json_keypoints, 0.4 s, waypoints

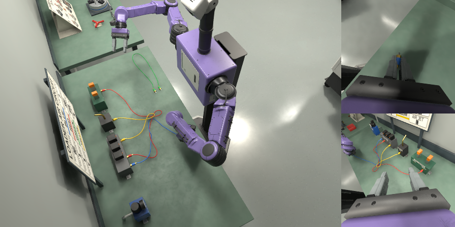R 412 -360 1169, 45 67 -59, 83 -56 -1, 56. L 244 290 913, -28 64 -71, 92 40 -1, 12. Base. Camera 545 753 2155, -18 -49 -85, -90 43 -5
{"right": {"points": [357.9, -440.4, 1240.7, 379.9, -338.8, 1169.6, 443.1, -381.5, 1169.1]}, "left": {"points": [277.9, 213.4, 999.2, 258.8, 296.7, 913.3, 229.0, 283.7, 913.6]}, "base": [0.0, 0.0, 0.000]}

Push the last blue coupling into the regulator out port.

{"right": {"points": [358.0, -440.6, 1240.6, 379.9, -338.9, 1169.6, 443.1, -381.6, 1169.0]}, "left": {"points": [290.9, 233.4, 1043.0, 297.0, 318.6, 958.1, 276.8, 317.6, 958.1]}}
